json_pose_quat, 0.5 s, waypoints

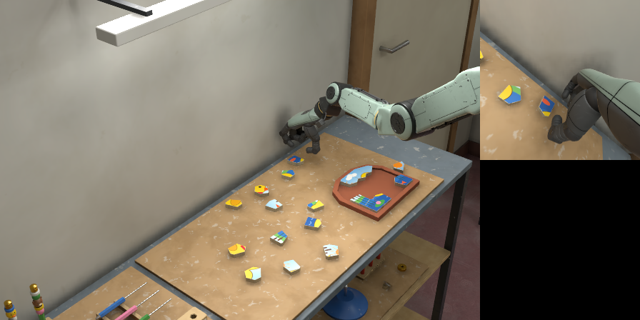R 787 -199 48, 0 0 -100, 99 12 0, 28, tips 22 23 129, 22 89 130, 8 52 89, -13 49 79. Base. Camera -359 1302 1227, 58 -61 -54, -74 -68 -2
{"arm": {"position": [0.787, -0.199, 0.048], "rotation": [0.001, 0.664, 0.748, 0.000], "gripper": 0.028, "thumb": [0.022, 0.023, 0.129], "index": [0.022, 0.089, 0.130], "middle": [0.008, 0.052, 0.089], "ring": [-0.013, 0.049, 0.079]}, "base": [0.000, 0.000, 0.000]}

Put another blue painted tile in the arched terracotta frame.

{"arm": {"position": [0.783, -0.183, 0.022], "rotation": [0.002, 0.664, 0.748, -0.001], "gripper": 0.027, "thumb": [0.022, 0.024, 0.129], "index": [0.022, 0.087, 0.130]}}
